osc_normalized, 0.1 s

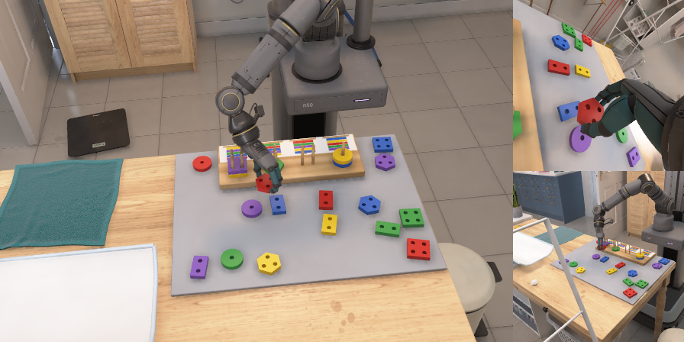R 495 -191 850, 1 0 -100, 82 57 0, 45, tips 13 9 104, 18 67 105, 3 68 105. Base. Camera 1427 -249 1813, -71 3 -70, 9 99 -5

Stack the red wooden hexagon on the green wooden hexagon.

[-0.112, 0.027, 0.039, -0.004, 0.003, 0.106, 0.24, 0.000, 0.000, 0.000, 0.000, 0.000, 0.000, 0.000, 0.000, 0.000, 0.000, 0.000, 0.000]
